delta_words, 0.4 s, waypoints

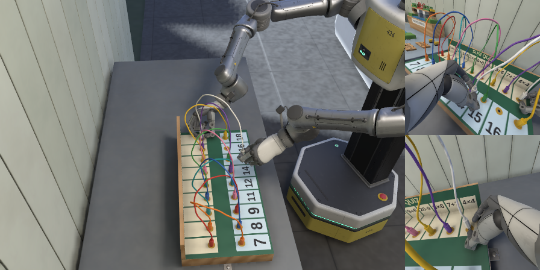R -3 1007 998, -12 69 -71, -98 3 19, 12, tips 16 31 122, 18 71 123, 7 47 79, -11 43 71. L 139 950 860, -57 71 41, 58 0 81, 2, tips 18 -37 122, 19 -63 124, 7 -48 70, -11 -46 62. Base. Camera 1056, 0 71 71, 100 0 0

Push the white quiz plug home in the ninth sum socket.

R right 1 down 4 away 1 tipaway 0 close 12t502523492i504478490m500500497r500501497 L down 1 tipaway 0 close 1t500495499i501505498m500500500r500500500 B500500500
